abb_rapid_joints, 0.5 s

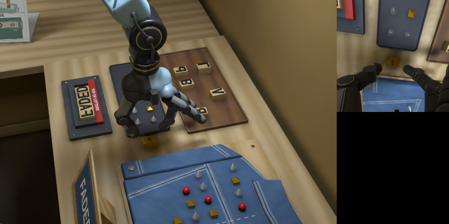R joints -12 36 4 119 -5 26 -1, 603 149 39, -1 0 -100, 93 36 -1, 48, tips 0 -37 176, 30 122 160, 0 35 178, -30 124 157. Torso joints 495. Camera 709 -760 873, -5 76 -65, 100 4 -2
MoveAbsJ [-11.6,35.5,4.3,118.7,-4.8,26.3,-1.5], vmax, fine, tool0;
g_MoveTo 48.3;
Set_thumb [0.0,-37.0,175.8];
Set_index [30.3,121.7,159.8];
Set_middle [0.0,34.6,177.9];
Set_ring [-30.3,124.5,157.0];
Set_torso [494.8];

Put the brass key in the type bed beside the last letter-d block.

MoveAbsJ [-12.1,36.2,3.9,118.8,-5.1,25.2,-1.0], vmax, fine, tool0;
g_MoveTo 48.4;
Set_thumb [0.0,-37.2,175.7];
Set_index [30.3,125.2,156.2];
Set_middle [0.0,34.4,177.9];
Set_ring [-30.3,123.9,157.5];
